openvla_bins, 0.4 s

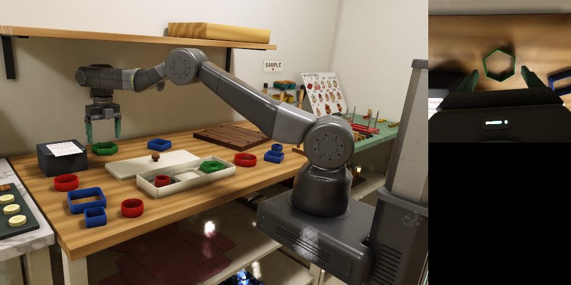R -401 -19 1156, -6 95 30, 70 -17 70, 96. Base. Camera 1270, 6 -95 -30

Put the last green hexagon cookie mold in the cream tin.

128 130 129 128 128 128 222 128 128 128
